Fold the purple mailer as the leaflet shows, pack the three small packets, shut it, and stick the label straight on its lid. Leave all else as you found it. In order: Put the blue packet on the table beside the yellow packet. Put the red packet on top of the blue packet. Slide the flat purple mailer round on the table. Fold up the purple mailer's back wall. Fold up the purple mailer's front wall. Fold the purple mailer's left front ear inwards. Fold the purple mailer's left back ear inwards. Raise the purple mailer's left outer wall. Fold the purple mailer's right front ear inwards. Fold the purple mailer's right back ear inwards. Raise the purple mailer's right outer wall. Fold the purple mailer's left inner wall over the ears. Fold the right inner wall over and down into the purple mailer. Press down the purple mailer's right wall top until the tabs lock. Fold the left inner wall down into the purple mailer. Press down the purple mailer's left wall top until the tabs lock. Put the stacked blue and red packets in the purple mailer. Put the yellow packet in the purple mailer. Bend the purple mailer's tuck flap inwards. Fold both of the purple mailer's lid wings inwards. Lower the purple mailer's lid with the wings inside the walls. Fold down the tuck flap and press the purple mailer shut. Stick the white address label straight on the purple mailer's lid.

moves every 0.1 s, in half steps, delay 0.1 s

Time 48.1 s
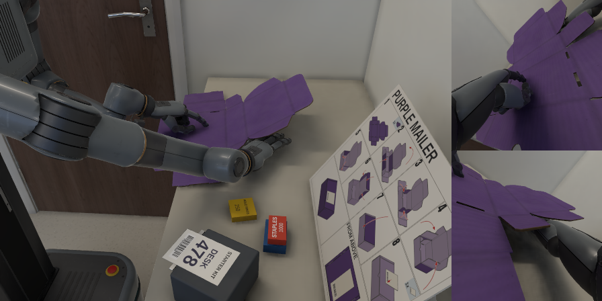C536 R519661447525591534552458574027t556604573i533642597m506653601r478644597e437578368 L467657482528595513415531457000t535426598i530386619m506460564r487462560e354619509

R454474497491472505500i500501499 Li499510504
R449486498489476506500 Li499511504
R449496498487480506500 Li499511504
R448504497487488506500t503499500 Li499511504
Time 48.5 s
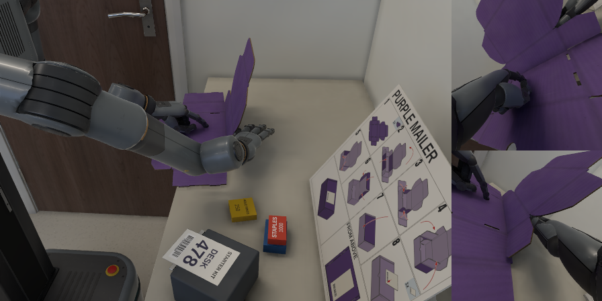C536 R509655446515593533538464585027t556604574i533642597m506653601r478644597e441564365 L467658482528595513415530457000t535423595i530387620m506460564r487462560e354619509

R450512496487496506500 Li499512504
R451518498489502506500
R454522497491506503500 Li499513504
R471518495494504500500
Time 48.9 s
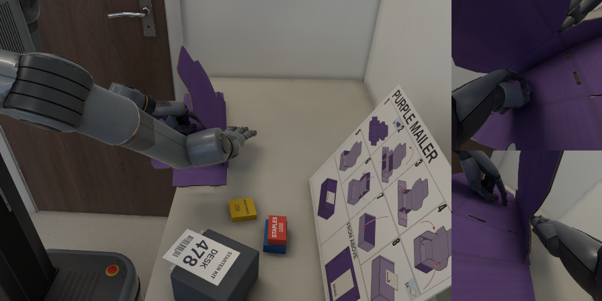C536 R498656445509596526537473589026t554605574i533642597m506653601r478644597e440562358 L467658482527595513415530457000t535423595i530388620m506460564r487462560e354619509

R490512495496500499500t505498501 Li499512504
Rt505497501
Li499513504
R499510498t505498500
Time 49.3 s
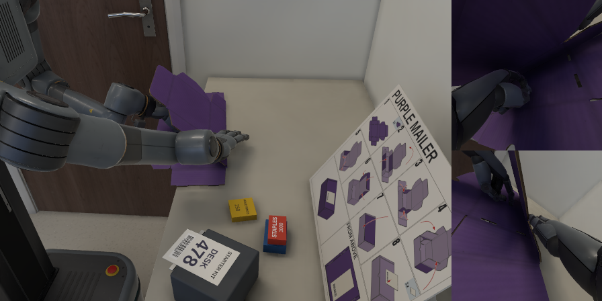C536 R494658445509597523539475589027t554605574i533642597m506653601r478644597e436569352 L467658482527595513415530457000t535423595i530389620m506460564r487462560e355619509

Rt507497500
hold
Rt509496499
Re492518494
